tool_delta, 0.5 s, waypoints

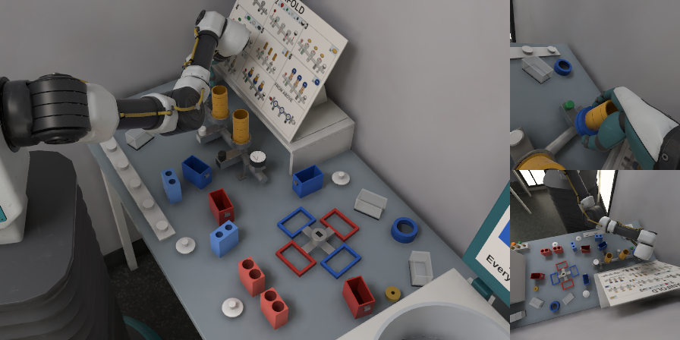R -150 1076 1291, -1 100 0, -84 0 54, 59, tips 15 10 125, 21 84 125, 4 84 125, -12 84 122, -27 85 109. Base. Camera 1186, 0 74 67, 100 0 0

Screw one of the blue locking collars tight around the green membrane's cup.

R500501500501500556494t500503500i500496500m501494500r500492500l500493500 B500500500
